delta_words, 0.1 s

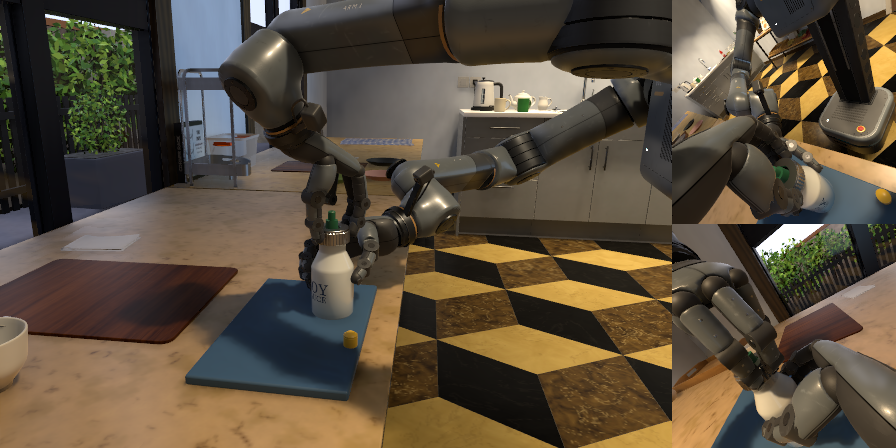R -6 244 662, -32 38 -87, -94 0 34, 51, tips 17 10 124, 26 77 125, 6 77 124, -15 74 121. L 0 180 656, -1 100 0, -72 0 -69, 38, tips 17 -16 124, 26 -71 125, 6 -72 125, -14 -43 57. Camera 313, 0 26 97, 100 0 0

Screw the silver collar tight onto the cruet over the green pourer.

R down 4 tipaway 0 close 15t500529495i499484497m500492498r500496499 L left 1 near 1 ccw 4 close 13t500501500i500499500m500499500r500500500
